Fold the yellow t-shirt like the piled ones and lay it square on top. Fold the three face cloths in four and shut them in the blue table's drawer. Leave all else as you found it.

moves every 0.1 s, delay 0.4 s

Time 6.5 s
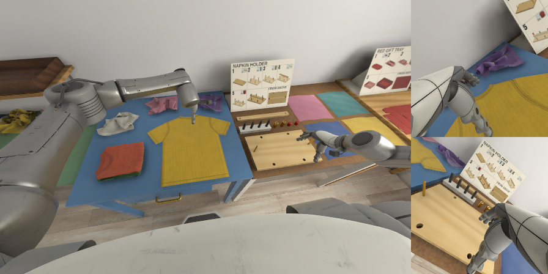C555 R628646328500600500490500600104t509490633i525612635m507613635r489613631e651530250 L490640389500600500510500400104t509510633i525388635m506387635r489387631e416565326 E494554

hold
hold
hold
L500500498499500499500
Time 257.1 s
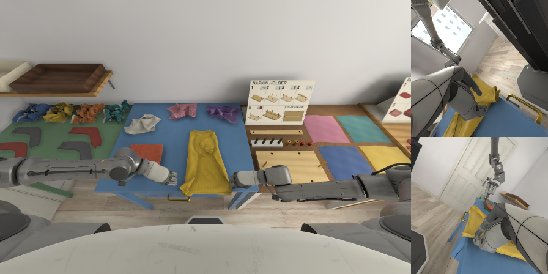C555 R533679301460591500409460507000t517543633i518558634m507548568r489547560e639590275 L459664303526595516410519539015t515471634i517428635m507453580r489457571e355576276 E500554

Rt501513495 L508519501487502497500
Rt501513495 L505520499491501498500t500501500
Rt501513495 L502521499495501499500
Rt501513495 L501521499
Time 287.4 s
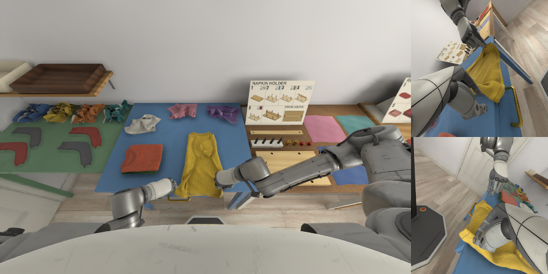C555 R519673298502600500400502503000t517543634i518557635m507548568r489547560e622585303 L457673296498596529412512454011t515468634i516430635m507453580r490457571e366610222 E500554

R492502498501500493500t501516494 L503504491510488492500t500501500i500498500
R492502498501500494500t501516494 L503505490509488492500t499504500i499496500
R492503498500500494500t501516494 L504505490509488493500t500501500i500499500
R492503499500500494500t501516494 L504506491509488493500t499504500i499496500
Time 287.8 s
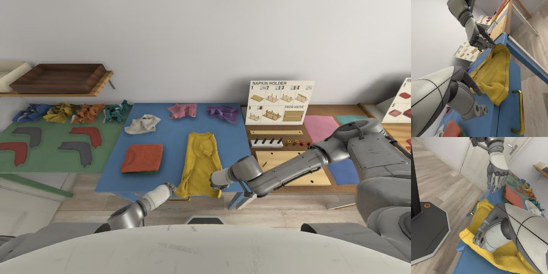C555 R516673298511599500401511503000t517543634i518557635m507548568r489547560e616585309 L457673293501591542424528442014t515471634i517428635m507453580r490457571e381615195 E500554

R492503498500499493500t501516494 L504507491509488493500t500501500i500499500
R493503498500499493500t501516494e476499514 L504506492509488492500t499504500i499496500
R493503499500500493500t501516494e477499513 L504506493509488492500t500501500i500499500
R493504499500500494500t501516494e479499511 L504506495509488492500t499504500i500496500
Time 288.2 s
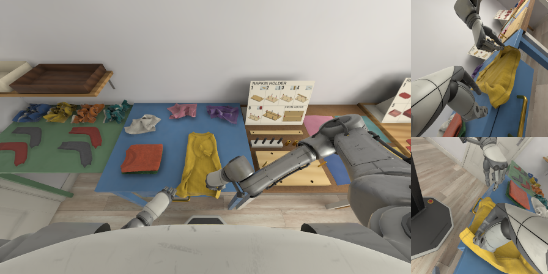C555 R513674298520598500402520503000t517543634i518557635m507548568r489547560e607586315 L458674290503584554438544435019t515474634i516425635m507453580r490457571e410617172 E500554

R492503499500500494500t501516494 L503506495509489492500t499504500
R495502499501500495500t501516494 L502504497506493494500i500497500e519498502
Rt501516494 Le488501498
Rt501516494 Le475501496
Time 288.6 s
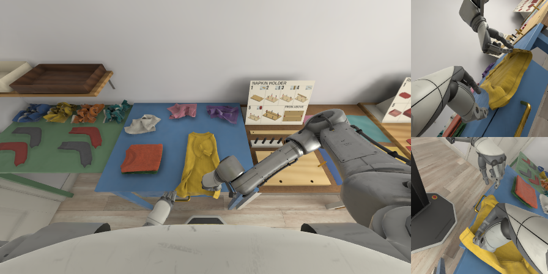C555 R511676297530595500405530503000t517543634i518557635m507548568r489547560e598586320 L460677287502576565456559432023t514476634i516422635m507453580r490457571e443615163 E500554

Rt501516494 Le475500497
R499499499t501516494 Le477500498
Rt501516494 Le478500498
R500500499t501516494 Le478500499
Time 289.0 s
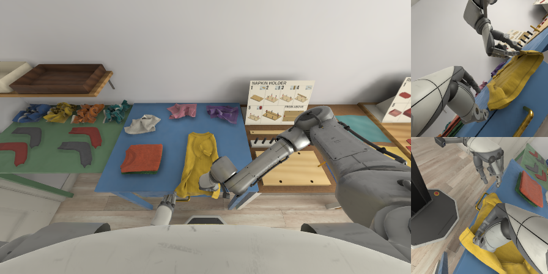C555 R509677297536593500407536503000t517543634i518557635m507548568r489547560e591586323 L460678287501570572469568434028t514480634i516419635m507453580r490457571e453614163 E500554

Rt501516494 Le479500500
R499500499t501516494 L500500499500499499500t500501500i500499500e480501501
R496502499500500497500t501516494 L501503498502498494500e481503504
R493505499500500493500t501516494 L502507497505496488500i500499500
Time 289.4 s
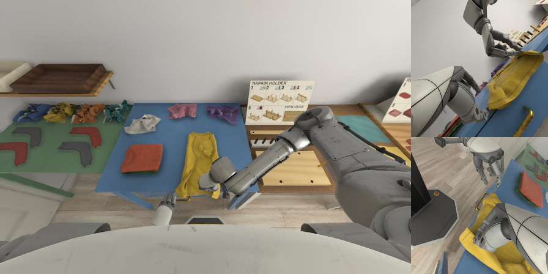C555 R509677297536593500407536503000t517543634i518557635m507548568r489547560e591586323 L461678287501570572469568434028t513480634i516418635m507453580r490457571e443614162 E500554

R492507499500500491500t501516494 L502510496506495485500t500502500i500498500
R492507499500500491500t501516494 L501511497506495485500
R493506499500500491500t501516494 L502511497506496486500t500503500i500497500
R494506498500500492500t501516494 L502511498506496487500
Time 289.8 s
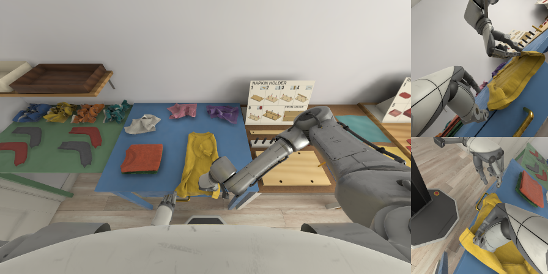C555 R508677297537593500407537503000t517543634i518557635m507548568r489547560e589587323 L461679287502569573472570434029t513481634i516418635m507453580r490457571e434615163 E500554

R497504499500500495500t501516494 L501506499504497492500
Rt501516494 Lt500501500
Rt501515494
Rt501515494
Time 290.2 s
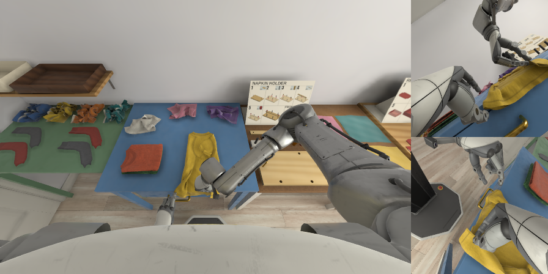C555 R506680297549587500413549503000t517543634i518557635m507548568r489547560e578587327 L462683286511561579493580440032t513483634i516416635m507453580r490457571e429619168 E500554

R500499499t501516494 L501500499
Rt501516494
Rt501515494
Rt501515494 L500499499
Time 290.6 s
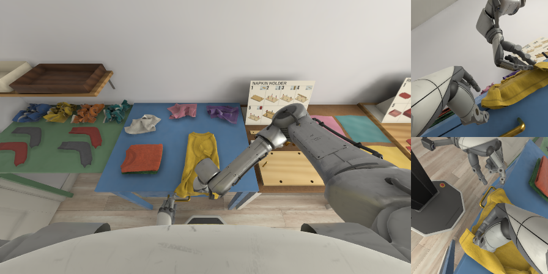C555 R505681297553585500415553503000t517543634i518557635m507548568r489547560e574587327 L462685286513557581500582443034t513484634i516414635m507453580r490457571e428621170 E500554

Rt501515495 L500500501500500499500t500501500i500499500
R501499499501500501500t501510497i502492497m500500502r500498503 L501504506
R502498499t500501500i500501500m500499505r500497507 L502508511t500502500i500498500
R502498499500500502500t499495501i499505501m499499511r500499508 L503509514
R501497499500500502500i499505501r500499506 L502507514t500502500i500498500
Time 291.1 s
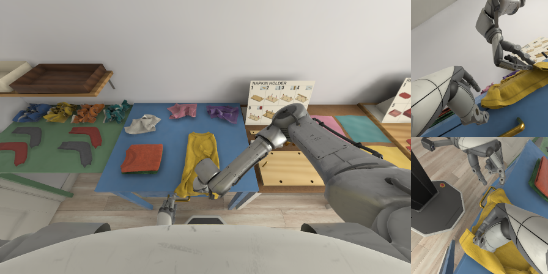C555 R505681297553585500415553503000t517543634i518557635m507548568r489547560e574587327 L463685286513557581500582442035t513484634i516414635m507453580r490457571e428621170 E500554

R501497498500500502500t499492500i499507500r500499505 L501505513
R500497498500500503500t500498500i500502500m500500502 L501502512
R499497499500500505500t499496500i499504500m500500501 L501501511
R498497499500500505500t500499500i500502500 L501500511500501500500
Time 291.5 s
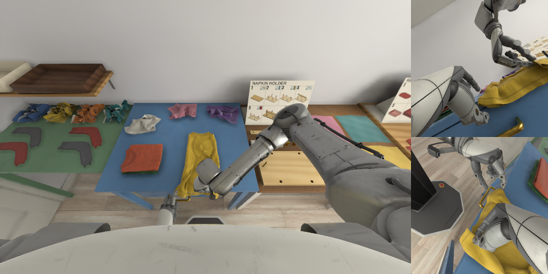C555 R505681297552586500414552503000t517542634i518560635m507547573r489544566e575588327 L463688290514557581501582443037t513486634i516413635m507453580r490457571e429624174 E500554

R498497499500500505500t499495500i499505500 L500499510
R497496499501500506500t500499500i500502500 L499499509
R498496499500500506500t499496500i499504500 L500499507
R499494499500500507500t500499500 L500499504t500499500i500501500
